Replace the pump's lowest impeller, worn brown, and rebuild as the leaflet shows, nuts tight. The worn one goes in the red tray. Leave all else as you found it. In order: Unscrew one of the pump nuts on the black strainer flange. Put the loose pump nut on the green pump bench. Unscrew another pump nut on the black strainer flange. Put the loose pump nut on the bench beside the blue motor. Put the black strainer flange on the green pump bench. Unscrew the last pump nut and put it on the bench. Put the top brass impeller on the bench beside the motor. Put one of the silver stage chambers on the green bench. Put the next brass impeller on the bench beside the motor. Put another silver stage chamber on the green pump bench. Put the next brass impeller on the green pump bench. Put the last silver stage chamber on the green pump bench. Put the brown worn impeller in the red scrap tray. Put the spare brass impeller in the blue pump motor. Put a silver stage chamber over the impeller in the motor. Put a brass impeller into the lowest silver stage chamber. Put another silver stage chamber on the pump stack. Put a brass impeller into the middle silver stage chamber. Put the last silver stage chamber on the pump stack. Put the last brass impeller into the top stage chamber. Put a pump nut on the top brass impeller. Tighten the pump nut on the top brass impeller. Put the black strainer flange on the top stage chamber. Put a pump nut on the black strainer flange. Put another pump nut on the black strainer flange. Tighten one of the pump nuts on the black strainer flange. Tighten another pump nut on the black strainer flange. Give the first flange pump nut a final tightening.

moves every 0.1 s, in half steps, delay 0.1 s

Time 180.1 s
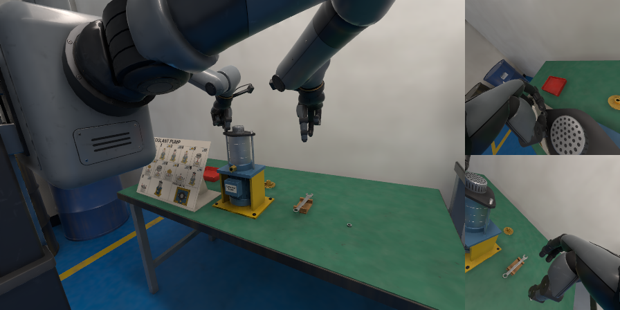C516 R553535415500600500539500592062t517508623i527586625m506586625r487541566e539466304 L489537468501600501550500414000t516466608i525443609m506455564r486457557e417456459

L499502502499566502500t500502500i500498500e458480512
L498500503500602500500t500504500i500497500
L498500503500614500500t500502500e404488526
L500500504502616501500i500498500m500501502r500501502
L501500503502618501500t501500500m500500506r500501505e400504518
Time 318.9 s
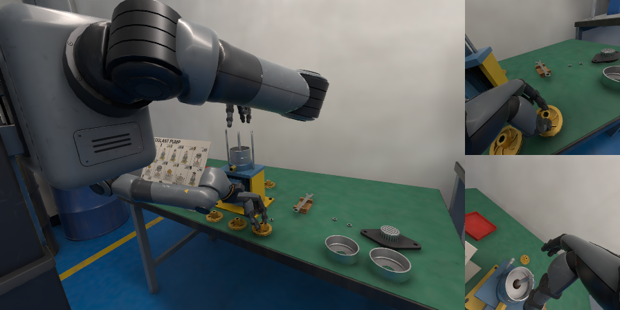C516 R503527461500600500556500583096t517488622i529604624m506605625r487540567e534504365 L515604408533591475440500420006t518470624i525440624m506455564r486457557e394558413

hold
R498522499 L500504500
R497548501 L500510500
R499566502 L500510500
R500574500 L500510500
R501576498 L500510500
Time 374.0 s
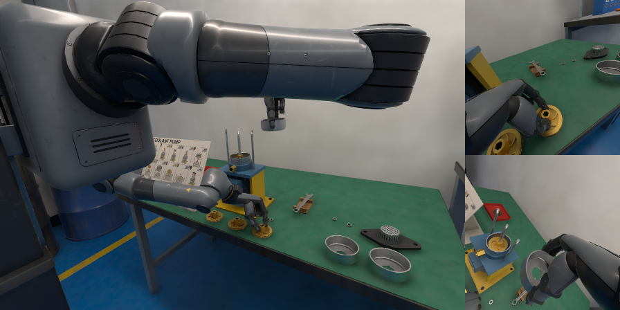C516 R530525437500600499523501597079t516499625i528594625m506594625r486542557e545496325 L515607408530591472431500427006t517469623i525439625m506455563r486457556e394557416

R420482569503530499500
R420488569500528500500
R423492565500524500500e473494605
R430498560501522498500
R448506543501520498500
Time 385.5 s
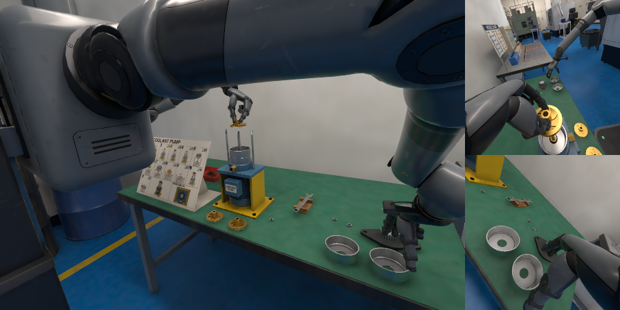C516 R591594358500600500529500596096t517488622i529604624m506605625r487540566e535488291 L504525461482591463410500545006t517469623i525439625m506455563r486457556e413509461

hold
L500500500
L499504502500498500500
L499508502500496500500
L499510502500496500500
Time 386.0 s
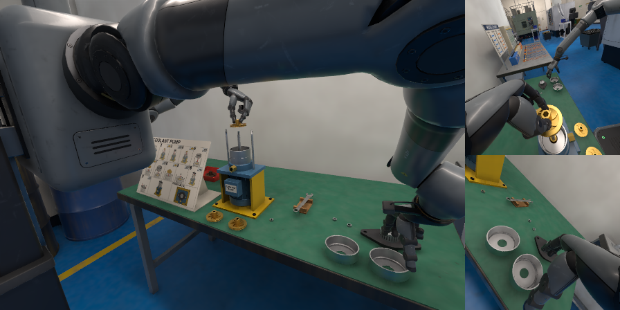C516 R591594358500600500529500596096t517488622i529604624m506605625r487540566e535488291 L504525461482591463410500544006t517470623i525440624m506455563r486457556e413509461

L499510502500496500500
L497510501500496500500
L497510501
L499510502500498500500
L499510502
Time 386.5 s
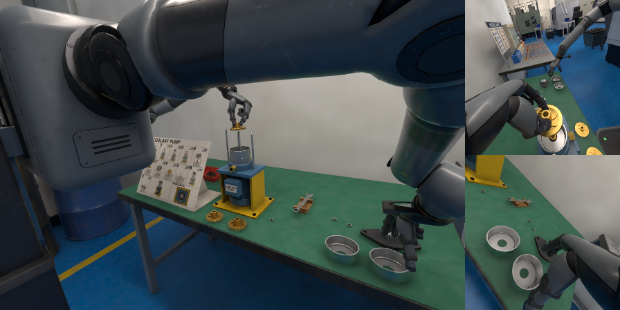C516 R591594358500600500529500596096t517488622i529604624m506605625r487540566e535488291 L504528461483591462409500541006t517470623i525440624m506455563r486457556e411511461

L500510500
L500510500
L500510500
L500510500
L500510500
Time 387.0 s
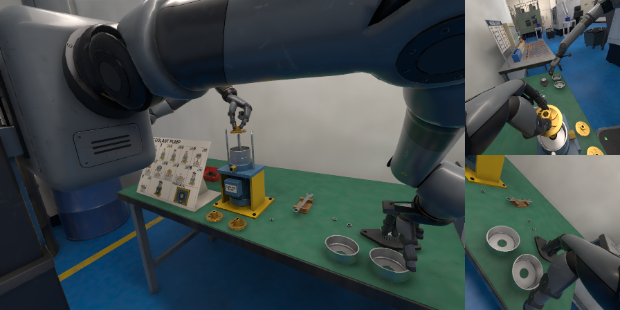C516 R591594358500600500529500596096t517488622i529604624m506605625r487540566e535488291 L504531461483591462409500540006t517470623i525440624m506455563r486457556e411512461

L498510499
L498510499
L500510500
hold
hold
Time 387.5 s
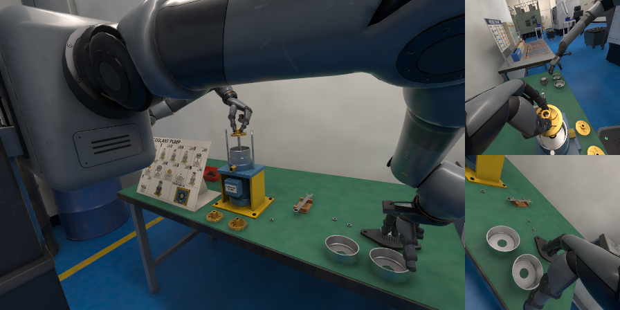C516 R591594358500600500529500596096t517488622i529604624m506605625r487540566e535488291 L504534461483591462409500541006t517470623i525440624m506455563r486457556e411514460

hold
R495516509 L498520499500502500500
R489532514 L500542500500504500500
R488540516 L502554501500504500500
R492542514 L499554502500504500500
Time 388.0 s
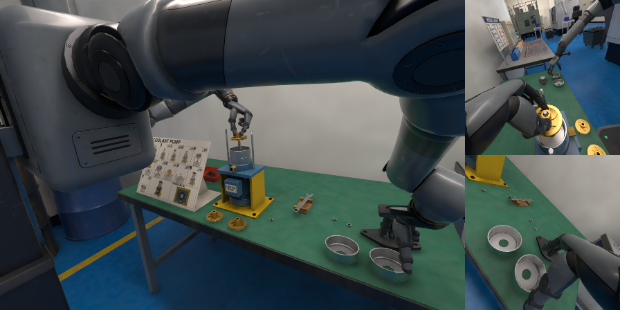C516 R590598359500600500529500596096t517488622i529604624m506605625r487540566e536491292 L504539461483591463409500542006t517470623i525440624m506455563r486457556e411515459

R496536507 L499548502500504500500
R497528501 L499540502
R498522499e502512508 L499528502
R500518500t500502501i500498501m500498500 L499516502
R499510502t500508502i499492501m500492500 L499510502
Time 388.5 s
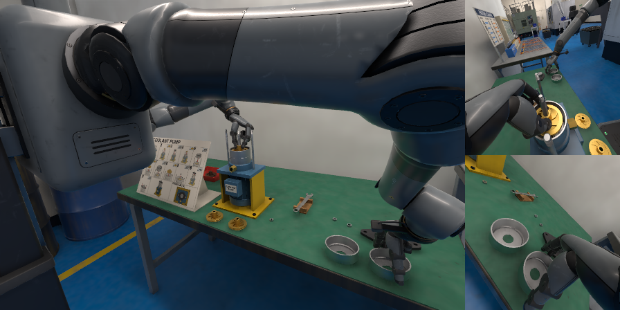C516 R588607361499600500529500596096t517488622i529604624m506605625r487540566e536497294 L504551461482591463410500544006t518469623i525440625m506455563r486457556e411519457

Rt500512501i499488500m500489499 L499510502
R500500500t500510501i499489500m500489500
Rt501499500i500502500m500488500
Rt501504503i500499501m500499501 Lt501488497
Rt500510504i500496501m500497500r500500498 L500500500
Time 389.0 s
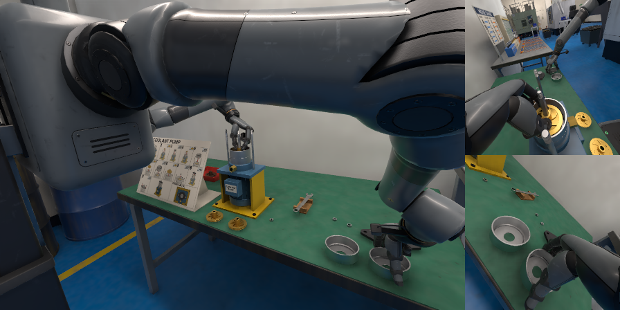C516 R588608361500600500529500596089t516491622i528597624m506596625r487540566e537498295 L504553461482591463410500544006t518469623i525439625m506455563r486457556e411519457

Rt499515504i499492501m500496500r500500497
Rm500494500
Rt499510502r500500497
Rr500500497
Rm500493500
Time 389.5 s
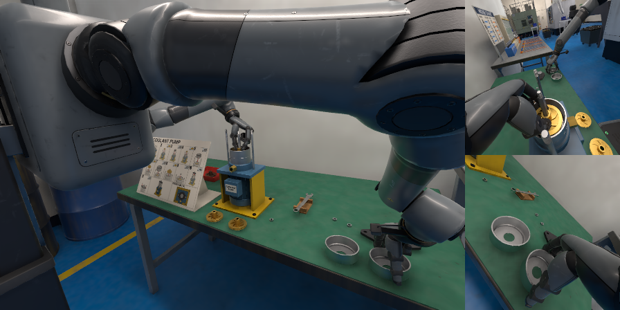C516 R588608361500600500529500596082t517497625i528595625m506595625r487540563e537498295 L504553461482591463410500544006t517469623i525439625m506455563r486457556e411520457

Rr500500497
hold
hold
R500480500i500494501m500494500r500501498 Lt501494499i499506498
R499456502 Lt500501500i500501500
R501428503501502498500 Li500499500
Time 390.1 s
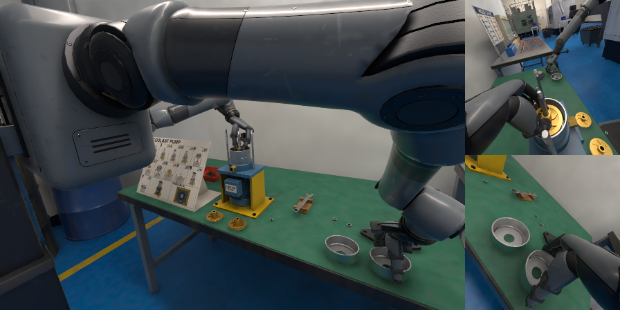C516 R588606361500600500529500596081t516497625i528595625m506595625r487541558e537497295 L504553461482591463410500544006t517470624i525439625m506455563r486457556e411520457

R497408505500504500500i500494500r500501499 Lt500501500i500498500
R493394507500506500500 Lt500501500i500498500
R489390510 L498496499t500502500i500498500
R484392514500504500500 L498474499
R483392520500506500500 L500450500i500499500m500501502r500501502
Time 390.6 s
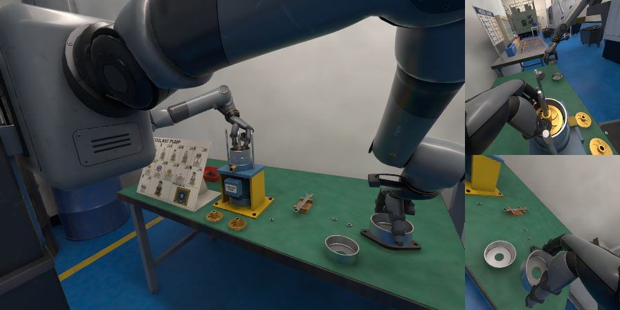C516 R587580363500600500533500595081t516497625i528594625m506595625r487542557e534478290 L504552461481591463410500544010t517472624i525436625m506455563r486457556e411519457

R477394526499506502500 L500430500i500499500m500501505r500501505
R471398532499506502500 L498418499i500499500m500500506r500501505
R465404537500506500500 L498416499500498500500i500499500m500500506r500501505
R464406544500506500500 L495420492500490500500i500499500m500500506r500501505
R457412551500506500500 L483448466500470500500m500501505r500501504e449510514
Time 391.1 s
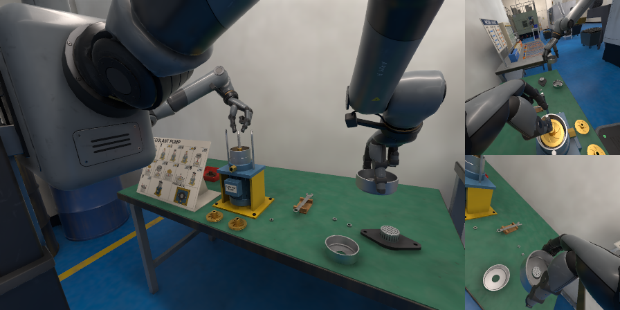C516 R580553371500600500538500592081t516497625i528594625m506595625r487542557e526461287 L504532461482591463410500543011t517473624i525435625m506456570r487459562e412513460

R451420557500506500500 L467480435500454500500r500501503
R444428562500506500500 L458508416500446500500
R440434567500506500500 L458522408498446499500m500500501
R439444573502506501500 L460534408498444499500r500500501
R440454576502506501500 L462542409500440500500
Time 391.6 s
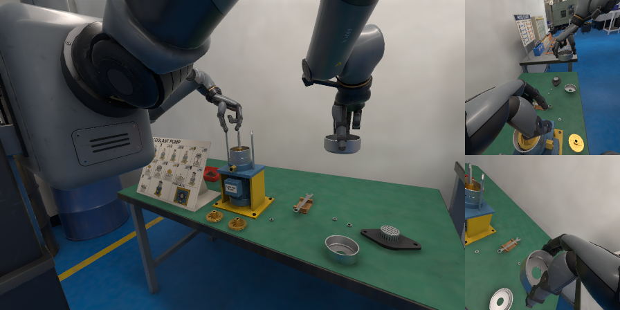C516 R565533388500600499543500590081t516497625i528594625m506595625r487542557e523456286 L496531442501591459400500499011t517473624i525434625m506456575r487460566e392523460

R436462578500506500500 L463550414500436500500e440560456
R432468580500504500500t501508502i500494501m500494500r500501499e554568535 L465558422498434499500
R431474582500504500500e558572554 L470568435498432499500
R430480584501504498500e558578571 L477576446500432500500
R428488583500504500500e553582586 L482586456500432500500
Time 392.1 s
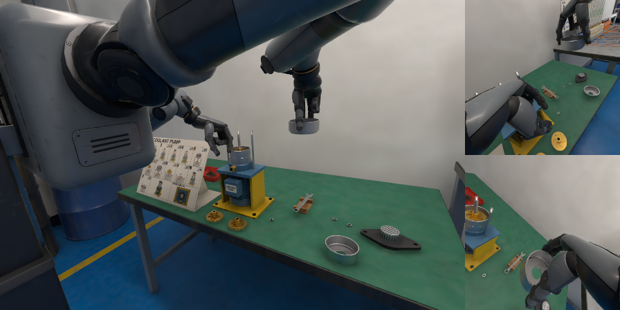C516 R547524410500600499548500588082t516496624i528594625m506594625r486543556e535471295 L487546421524591467419500441011t517473624i525434625m506456575r487460567e376539447

R428490583502504501500e542570601 L487594468500432500500
R430494584501504498500e531554610 L491600480502434501500
R428496583501504498500 L495602490502438501500
R428496583500504500500 L502602501502458501500
R430494584 L509600512502482501500e490504478
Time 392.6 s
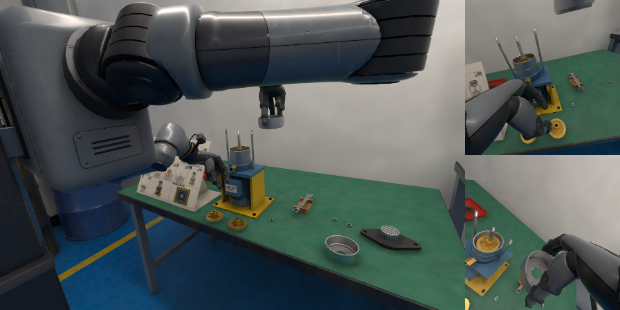C516 R527523432500600500552500585081t516496625i528594625m506594625r486543556e545489323 L486572416539591486467500406011t517473624i525434625m506456575r487460567e375554426

R428496583501504498500 L510596518e489494495
R428496583 L507588519e491496499
R430498579502502501500 L504568512e496500500
R437500572502504501500 L503546507
R453506553 L501524503
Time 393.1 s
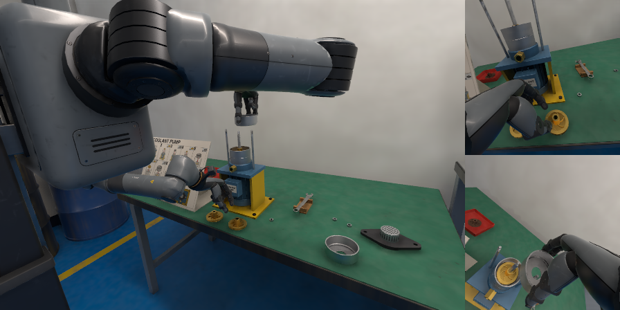C516 R508522455500600500555501584081t516496625i528594625m506594625r486543556e541493354 L488594419539591488471500404011t517473624i525434625m506456575r487460567e374555423

R470512533501502498500t500507502i500494501
R486508515
hold
R501498498502500501500
Rt500509501i500494500m500494499
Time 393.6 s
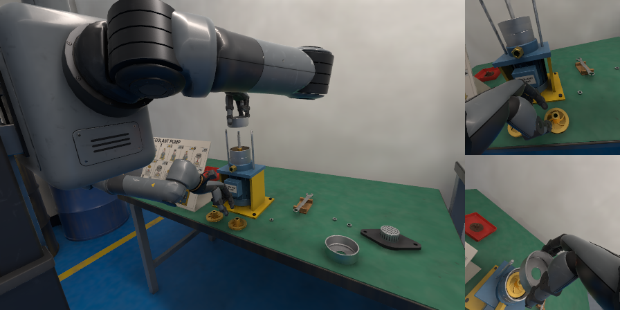C516 R503525461500600500556500583081t516496624i528593625m506593625r486543556e536494364 L488596419539591488471500404011t517473624i525434625m506456575r487460567e374555423

hold
hold
Rt500510502i500494501m500494500
hold
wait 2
R500514500 L518514504500508500500
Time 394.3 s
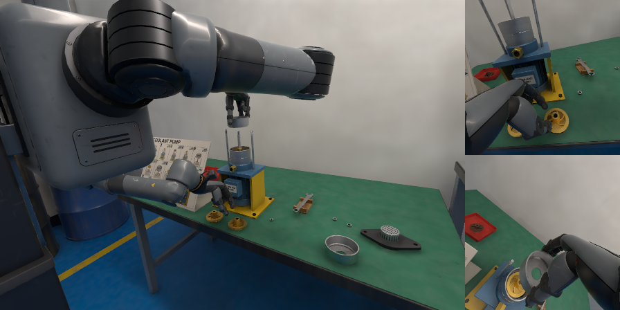C516 R503525461500600500556500583080t516496624i528593626m506593625r486543556e536494364 L488596419539591488471500404011t517473624i525434625m506456575r487460567e374555423

R500534500 L537530509500516500500
R500550500 L533538508500514500500
R499556502t500511501i500493500m500493500 L520538505498510499500
R498558499 L507534500e507500504
R498554499 L501524498t500497500i500503500e503500502
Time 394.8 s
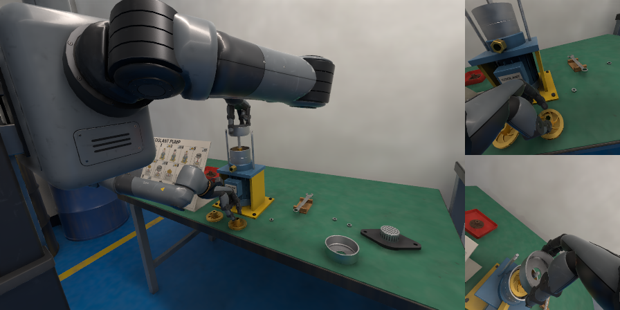C516 R503535461500600500556500583079t516497624i528592625m506593625r486543556e536499363 L494604421538591484461500408011t517473624i525434625m506456575r487460567e378554425

R498546499 L498512499t500495500i499505500
R500534500 L500504500t500495500
R502524501 Lt500501500i499505500
R500512504 Lt501497499i500503499
R496504502 Lt501492498i500507498m500500498r500500498
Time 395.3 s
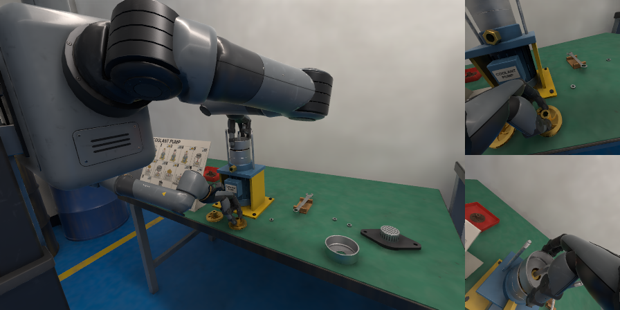C516 R503547461500600500556500583078t516497624i528592625m506592625r486543556e535504362 L495607421538591483461500408007t517471624i525438625m506456575r487460567e378554425

R496502500e500494504 Lt501486496i499511496m500500497r500500497
R495502497 Lt501486496i499512495
R496502495 Lt502486496i499513495m500500497r500500497
R500502496 Lt503487497m500500497r500500497
R503502495 Lm500500497r500500497
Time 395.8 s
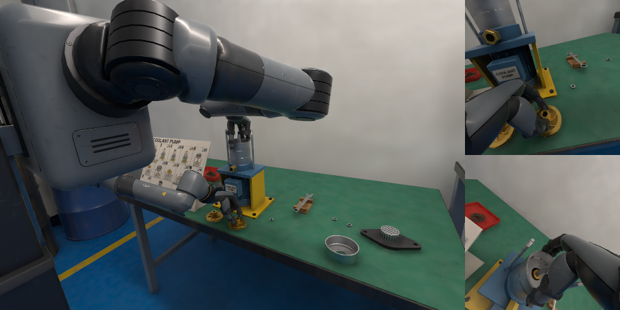C516 R502548461500600500556500583078t515497624i528592625m506592625r486543556e535504362 L495607421538591483461500408004t515469623i525439624m506456572r487460564e378554425

R505502496 Lm500500497r500500497
R506502499
R506500501 Lm500500497r500499497
R504500505
R501500506 Lt504487496m500500497r500499498
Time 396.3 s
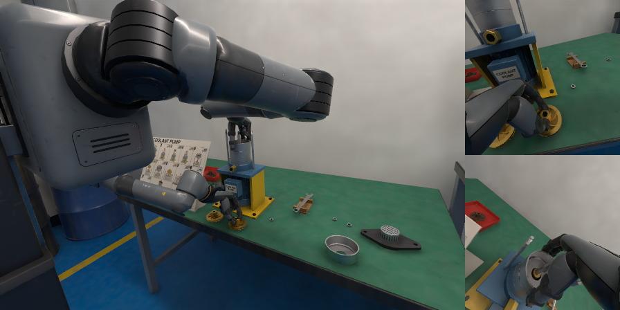C516 R503549461500600500556500583078t516497624i528592625m506592625r486543556e536504361 L494607421538591483461500408004t515469623i525439625m506456567r487459559e378554425

R499500506
R498500503
R497500501 Lm500499499r500499499
R498500499500500500500
hold
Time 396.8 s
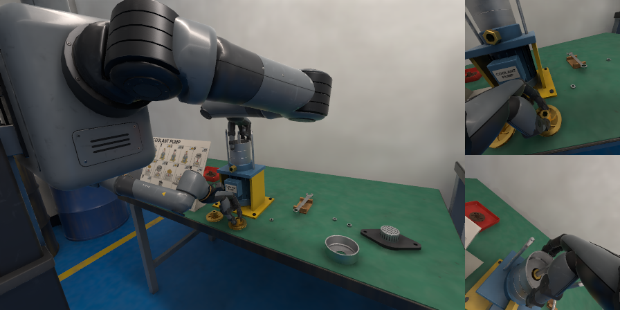C516 R503549461500600500557500582079t516496624i528591625m506592625r486543556e535505362 L495607421538591483461500408004t515468623i525439625m506456564r487458557e378554425

hold
R499500497t501506501i500498500m500497500
Rt501500500i500499500m500499500
R500500500t500499500i500501500m500501500
Rt500498500i500501500m500501500
R500500500t500498500i500502500m500502500
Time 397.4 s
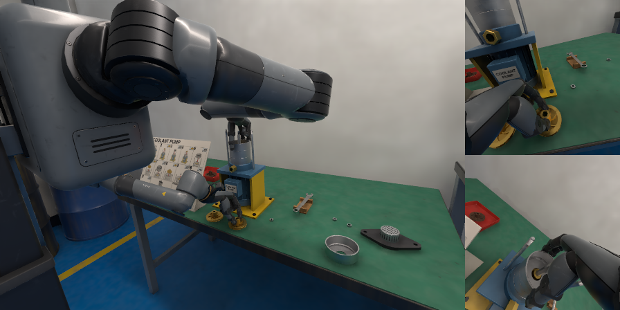C516 R503549461500600500556500583082t516494624i528593625m506593625r486543556e535505362 L494607421538591483461500408005t515469623i525439625m506455564r486458557e378554425

Rt500498500i500503500m500503500
Rt500494498i501507500m500511500r500498504
Rt501493498i501507500r500497506
Rr500498507
Rt501498499i500505499r500499506 Lt505487497
Rt500502501r500500504
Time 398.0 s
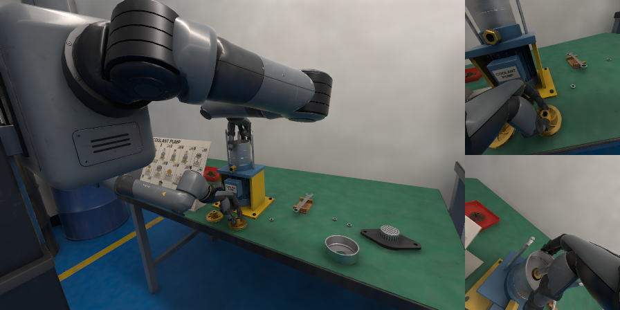C516 R503549461500600500556500583096t517486621i529601625m506604625r487540563e535505362 L494607421538591483461500408005t515469623i525439625m506455564r486458557e378554425

Rt500503501r500500503
hold
hold
hold
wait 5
L500490500
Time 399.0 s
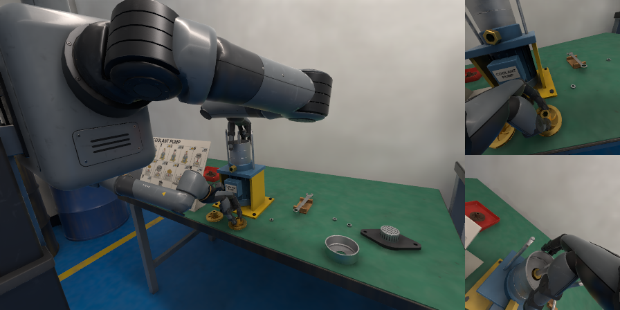C516 R503549461500600500556500583096t517489622i529605624m506604625r487540566e535505362 L494607421538591483461500408005t517469624i525439625m506455564r486458557e378554425

L498470499
R500486500 L497444493
R498460499 L492422486e495496509
R498434499 L490408482502506501500e495492516
R498418499 L487400483502514501500e494486525
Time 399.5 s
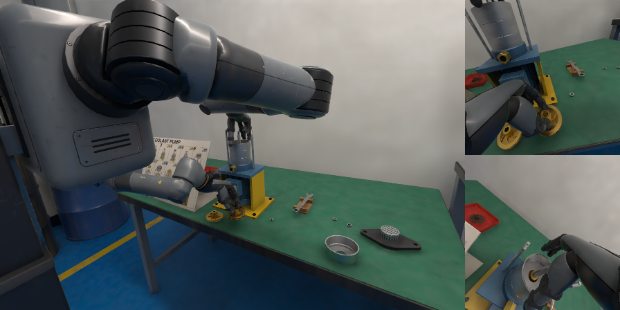C516 R503543461500600500557500583096t517489622i529605624m506604625r487540566e535503362 L493593419538591483460500408005t517469624i525439625m506455564r486458557e377554426

R507420488 L491394488500526500500e496478537
R521432470498498499500 L498392496500536500500e501470552
R538454450498496499500 L503390507500542500500e508460564
R555482430499494502500 L507390511499544502500e512452568
R565500418499494502500 L510392518499548502500e514442569
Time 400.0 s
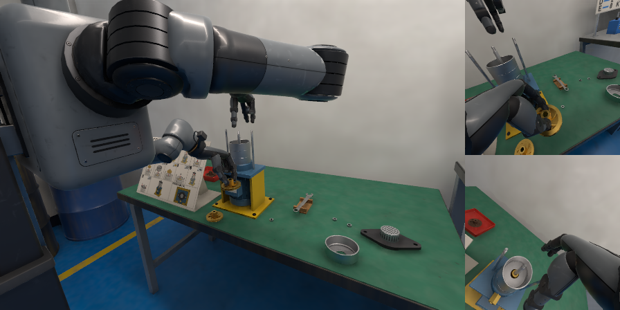C516 R508526453501600500555500584096t517489622i529605624m506604625r487540566e540495357 L492565418532591473435500424005t517469624i525439625m506455564r486458557e377547438

R565506413500494500500 L510392525500550500500e515434570
R564508415500496500500 L511396535500554500500
R562508414499496502500 L514400546499558502500
R563506417499494502500e496462385 L519408561499562502500
R564508415e485450383 L523416573498564499500
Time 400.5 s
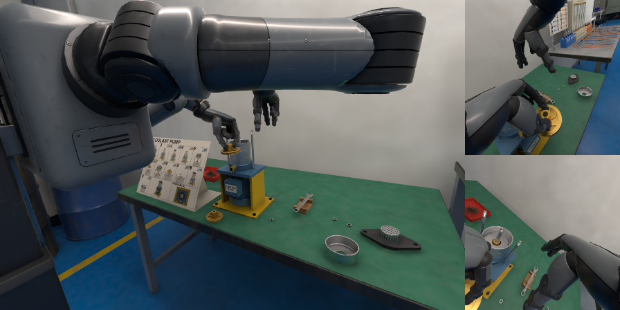C516 R526528430500600501550499586096t517489622i529605624m506604625r487540566e545492326 L494538427514592462406499465005t517469624i525439625m506455564r486458557e381529456

R564510415498496499500e473442387 L528430585498564499500e553436532
R564514415498494499500 L531446594498564499500e572448521
R563520417499494502500 L531464599497562501500e584452512
R564528419499494502500 L530478596498554499500
R560536422499494502500 L525494578500544500500
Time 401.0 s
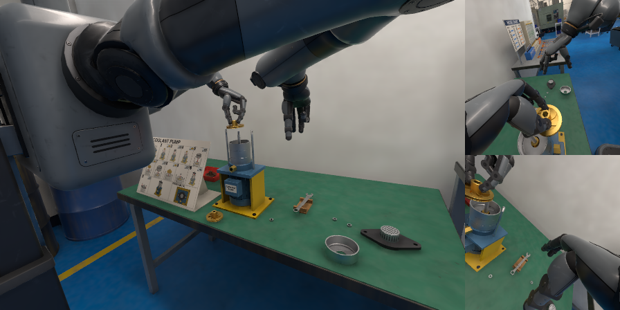C516 R544532407500600500545500589096t517489622i529605624m506604625r487540566e537475297 L501523451490591460403500524005t517469624i525439625m506455564r486458557e397511465

R559542423500494500500 L516510554500534500500
R555552426500494500500 L507516530501522498500
R552562431500494500500
R545572438500494500500
R541580445500494500500 L500500500502500501500
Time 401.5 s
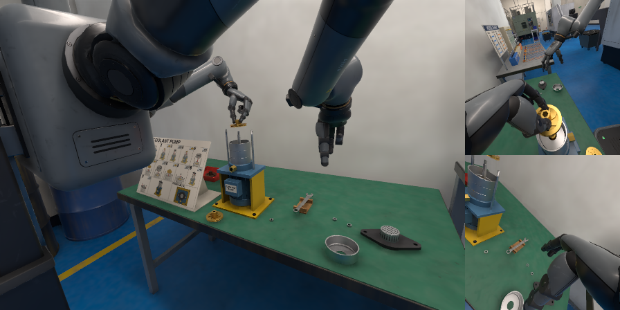C516 R559546387500600500540500592096t517489622i529605624m506604625r487540566e526460287 L504525461482591463411501545005t517469624i525439625m506455564r486458557e411505463

R535588454500492500500
R530596462500492500500
R523598470500494500500
R517600475500494500500
R512600484500494500500 Lt503486495i499512496
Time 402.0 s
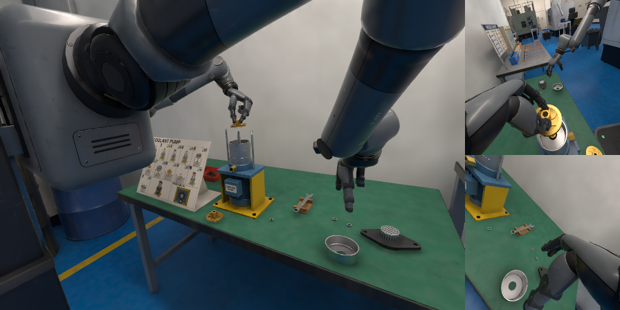C516 R567571377500600500533500594096t517489622i529605624m506604625r487540566e530469287 L504525461481591463411500545005t517469624i525439625m506455564r486458557e411505463

R508598491500496500500
R506584494500496500500
R504560498
R503534499501498498500
R500514500 L497498501
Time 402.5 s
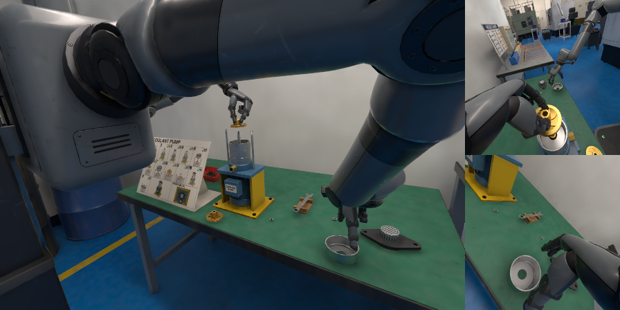C516 R569594374499600500529500596096t517489622i529605624m506604625r487540566e534487289 L504525461481591463411500545005t516468623i525439625m506455564r486458557e411505463

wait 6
R500498500
hold
R499498502
hold
hold
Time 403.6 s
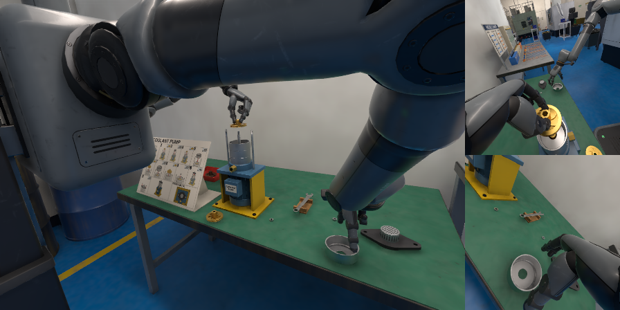C516 R569594375500600500529500596096t517489622i529605624m506604625r487540566e534489289 L504525461481591463411500545005t516468623i525439625m506455564r486458557e411505463

hold
L500504500500498500500
L498508499500494500500
L498510499500492500500
L498510499500494500500
L497510501500496500500
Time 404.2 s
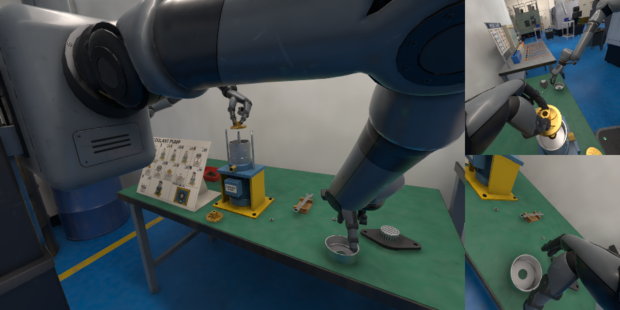C516 R569594375500600500529500596096t517489622i529605624m506604625r487540566e534489289 L504527461483591463409500541005t516468623i525439625m506455564r486458557e410506463

L499510502
L500510500
L501510498
L500510500
L500510500
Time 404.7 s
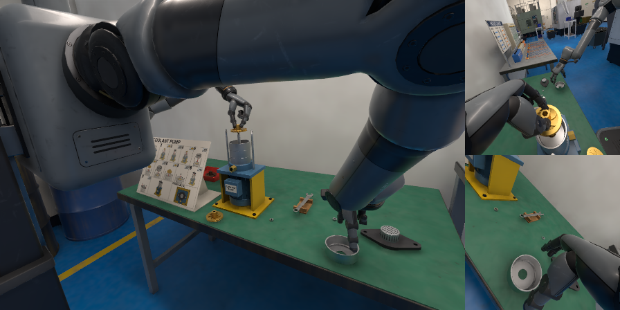C516 R569594375500600500529500596096t517489622i529605624m506604625r487540566e534489289 L504530461483591462408500540005t516468623i525439625m506455564r486458557e409508463

L500510500
L498510499
L498510499
L500510500
L500510500
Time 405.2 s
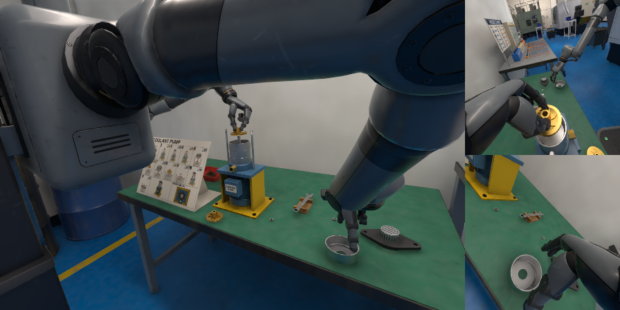C516 R569594375500600500529500596096t517489622i529605624m506604625r487540566e534489289 L504533461483591462408500540005t516468623i525439625m506455564r486458557e408509463

L500510500
hold
hold
hold
R493516507 L500520500500502500500
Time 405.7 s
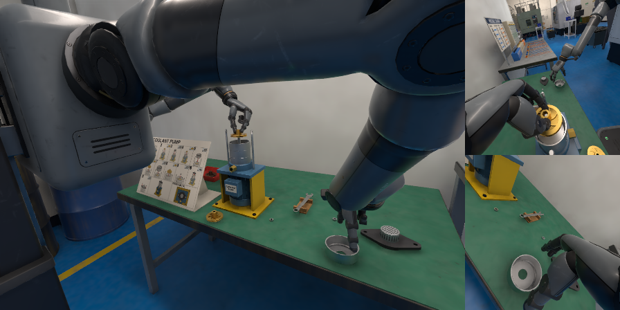C516 R569594375500600500529500596096t517489622i529605624m506604625r487540566e534489289 L504535461483591462408500540005t516468623i525439625m506455564r486458557e408510462

R487532513 L500538500500506500500
R489542514 L502542501500508500500
R493542512 L502536501500506500500
R494536506 L500526500
R496528502 L500514500
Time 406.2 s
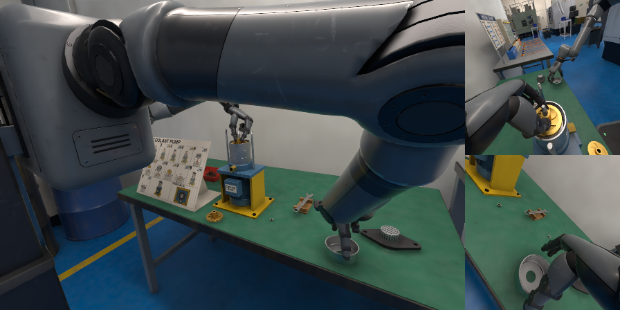C516 R566603377499600500529500596096t517489622i529605624m506604625r487540566e534498290 L504544461481591463410500544005t517468623i525439625m506455564r486458557e410513461

R500522500 L502510501
R500520500 L502510501
hold
hold
hold
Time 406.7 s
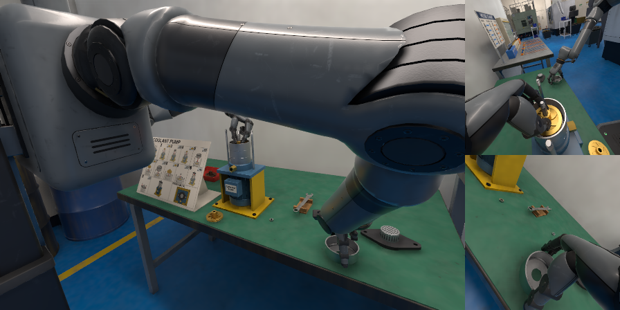C516 R566608378500600500529500596096t517489622i529605624m506604625r487540566e533504291 L504546461482591463410500544005t517469623i525439625m506455564r486458557e410514460

Rt500507502i500497501m500498500
Rt500513502i499492501m500493500
Rt500515501i499488501m500489500
Rt500499500i499489500m500489500
Ri500502499m500489499
R502500501t500503500i500502500m500501500
